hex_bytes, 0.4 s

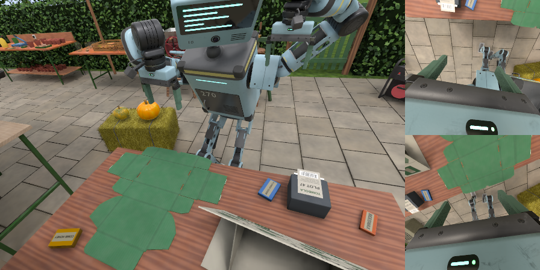R -156 295 569, 0 100 0, -88 0 48, 110. L 265 225 650, 0 100 0, -88 0 48, 110. Base. Camera 657, -5 62 79, 100 9 0

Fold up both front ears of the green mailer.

800800800800800800000800800800800800800000AC87E7907
